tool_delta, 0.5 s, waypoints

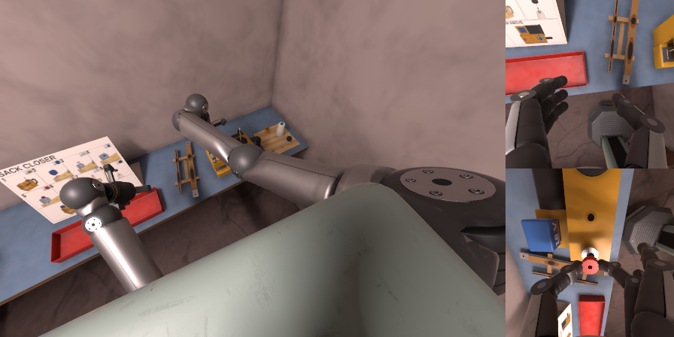R -196 623 501, 0 100 1, 58 1 -81, 20, tips 0 -19 145, 23 78 145, 0 18 146, -23 77 145. L -434 589 249, -13 92 38, 94 -1 33, 68, tips 0 44 145, 23 -42 147, 0 -42 147, -23 -42 147. Base. Camera 842, 0 85 52, 100 0 0

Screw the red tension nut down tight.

R499499498499501562485t500509497i500500500m500484494r500500500 L500500500500500500501t500501500i500500500m500500500r500500500 B500500500
